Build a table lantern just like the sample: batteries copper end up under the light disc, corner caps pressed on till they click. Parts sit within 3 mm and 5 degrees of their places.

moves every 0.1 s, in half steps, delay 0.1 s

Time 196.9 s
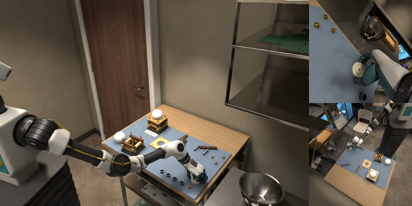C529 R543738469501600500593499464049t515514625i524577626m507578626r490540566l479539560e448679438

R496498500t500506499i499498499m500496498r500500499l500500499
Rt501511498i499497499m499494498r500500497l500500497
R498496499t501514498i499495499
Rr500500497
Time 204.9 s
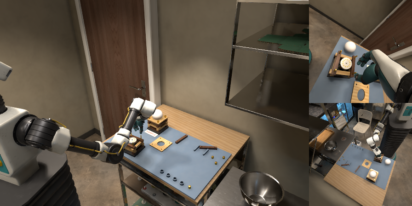C529 R465706539500600499440501580030t515524624i524567625m506570625r490540566l478539559e437681461

Rt500503500i500499500r500500499
Rt500501500i500501500m500498500r500500501
R497498501t500503499i500499499r500500499
Rt499500500i500501500r500500501
Rt500499500
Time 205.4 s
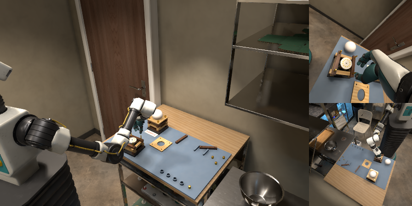C529 R465706540500600499440501580024t515528624i524566625m506567625r490540566l478539559e437681462

hold
hold
B500499501
B499495505
B499488510
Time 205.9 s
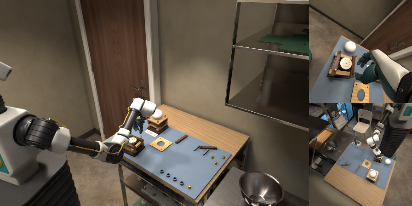C529 R465706540500600499440501580026t515526624i524567625m506567625r490540567l478539559e438681462

B499482515
B498476520
B497471525
B498466529
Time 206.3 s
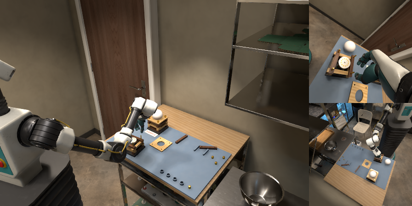C529 R467706542500600499437501578026t515526624i524567625m506567625r490540567l478539559e443681462

B498462532
B497457536
B497455539
B497452541
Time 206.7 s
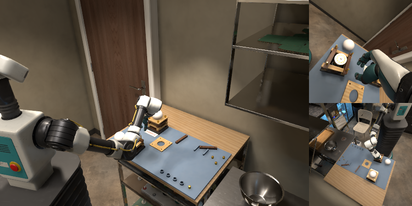C529 R472706547500600499429501570026t515526624i524567625m506567625r490540567l478539559e458681466

B497450543
B497449544
B497449544
B497449543
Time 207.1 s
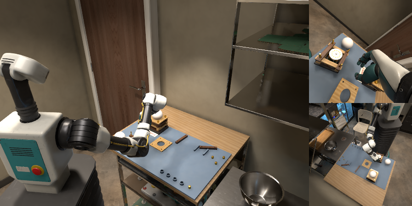C529 R476706553500600499421501562026t515526624i524567625m506567625r490540567l478539559e470681471

B498450542
B498453540
B497456538
B497460535
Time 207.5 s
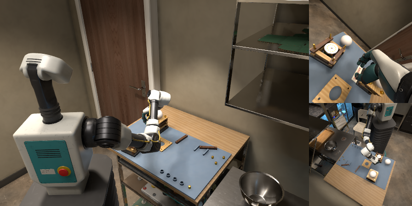C529 R481706561500600499414501552026t515526624i524567625m506567625r490540567l478539559e484681478

B498464531
B498468527
B498474522
B498480517
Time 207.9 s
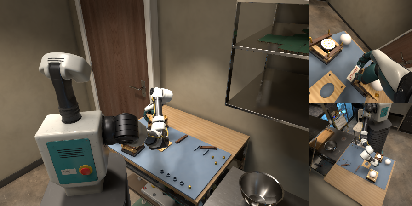C529 R483706567500600499410501543026t515526624i524567625m506567625r490540567l478539559e494681485

B499485512
B499491508
hold
hold
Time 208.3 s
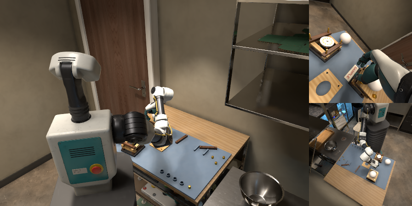C529 R484706569500600499408501540026t515526624i524567625m506567625r490540567l478539559e498681488

hold
hold
hold
hold
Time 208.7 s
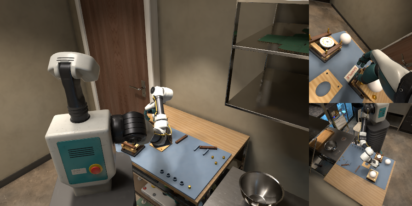C529 R484706569501600499408501540026t515526624i524567625m506567625r490540567l478539559e499681488

hold
hold
hold
R518500495500504500500
R544504493500510500500
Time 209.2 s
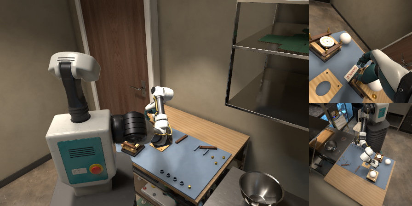C529 R484706569500600499408501540026t515526624i524567625m506567625r490540567l478539559e499681488

R580508492500518500500
R603512489502522501500
R619514487502526501500
R625516485500526500500
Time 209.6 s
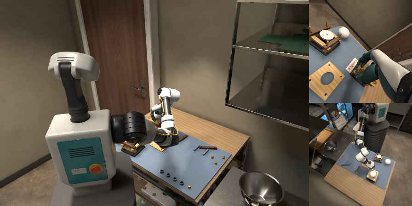C529 R497708568500600500413500549026t515526624i524567625m506567625r490540567l478539559e509679484

R626516486500528500500
R624516487501528498500
R619522487501530498500
R610530489503528499500
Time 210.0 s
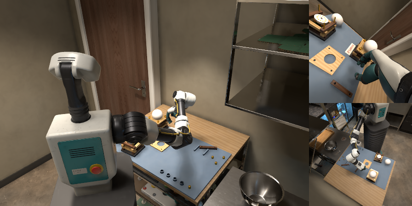C529 R525712566500600500425500566026t515526624i524567625m506567625r490540567l478539559e525672476

R581550490502518501500
R549566493501508498500
R517566497
R501552498
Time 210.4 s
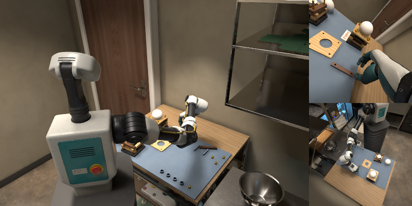C529 R540721564499600500432500574026t515526624i524567625m506567625r490540567l478539559e526671476

R497528497
hold
hold
hold
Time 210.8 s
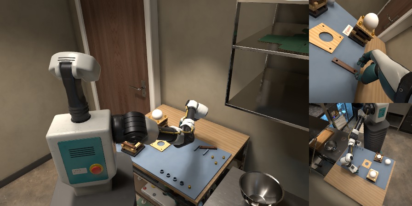C529 R540729565500600500432500574026t515526624i524567625m506567625r490540567l478539559e523672477

hold
hold
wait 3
R497510497499500502500
R497526497
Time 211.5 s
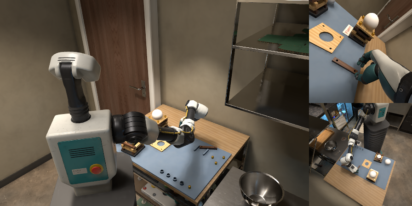C529 R540729564500600500432500574026t515526624i524567625m506567625r490540567l478539559e523672477

R496538498
R496536498502500501500t500504500i500495500m500495500
R496526498
R497512497t500504500i500495500m500495500
